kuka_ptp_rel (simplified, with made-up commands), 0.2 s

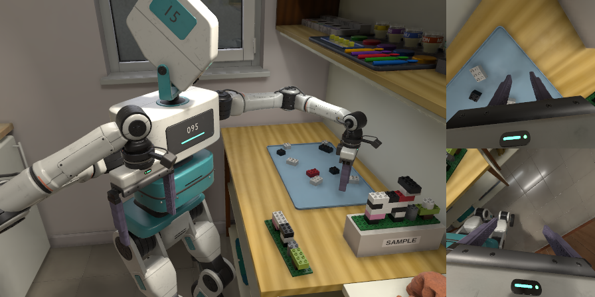R joints 106 73 -68 132 -60 113 -114, 278 -290 262, 0 0 -100, 0 -100 0, 128. L joints 79 67 -81 82 -94 89 26, 480 460 69, 0 0 -100, 20 -98 0, 50. Torso joints 335. Base. Camera 822 -655 775, -58 68 -45, 77 64 -2

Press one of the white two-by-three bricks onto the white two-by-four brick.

L: PTP_REL {A1 -0.83, A2 2.23, A3 0.88, A4 -7.49, A5 0.55, A6 -0.77, A7 -3.46}
